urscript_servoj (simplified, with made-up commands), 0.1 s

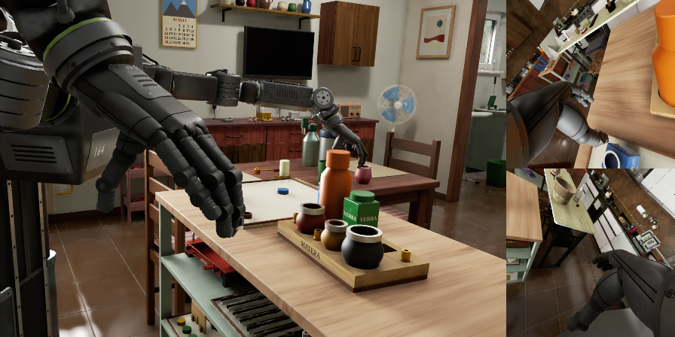R joints 72 115 -56 133 87 -65 35, 355 -423 313, 2 1 -100, 98 -18 1, 81, tips 13 -17 100, 18 95 101, 3 95 102, -10 96 99, -24 93 82. L joints 82 65 -87 48 111 -53 -36, 591 556 171, 0 0 -100, -98 19 0, 58, tips 13 -3 105, 20 -74 106, 5 -75 105, -9 -34 56, -18 -33 50. Torso joints 795. Base. Camera 458 -749 426, -11 97 -21, 99 12 4
right: servoj([1.2487, 2.0055, -0.9779, 2.3194, 1.5190, -1.1288, 0.6176])
right: rq_move(0)
right: set_thumb([0.013, -0.017, 0.100])
right: set_index([0.018, 0.095, 0.101])
right: set_middle([0.003, 0.095, 0.102])
right: set_ring([-0.010, 0.096, 0.099])
right: set_little([-0.024, 0.093, 0.082])
left: servoj([1.4352, 1.1278, -1.5189, 0.8348, 1.9388, -0.9213, -0.6218])
left: rq_move(70)
left: set_thumb([0.013, -0.003, 0.105])
left: set_index([0.020, -0.074, 0.106])
left: set_middle([0.005, -0.075, 0.105])
left: set_ring([-0.009, -0.034, 0.056])
left: set_little([-0.018, -0.033, 0.050])
set_torso([0.795])
set_base([0.000, 0.000, 0.0000])

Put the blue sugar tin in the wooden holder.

right: servoj([1.2478, 2.0038, -0.9779, 2.3185, 1.5170, -1.1288, 0.6185])
right: set_thumb([0.013, -0.017, 0.099])
right: set_index([0.018, 0.095, 0.100])
right: set_middle([0.003, 0.096, 0.102])
right: set_ring([-0.010, 0.095, 0.099])
left: servoj([1.3815, 1.2471, -1.4990, 0.8956, 1.9678, -0.8972, -0.6443])
left: rq_move(68)
left: set_thumb([0.013, -0.004, 0.105])
left: set_little([-0.018, -0.033, 0.049])
set_base([0.000, 0.000, -0.0002])
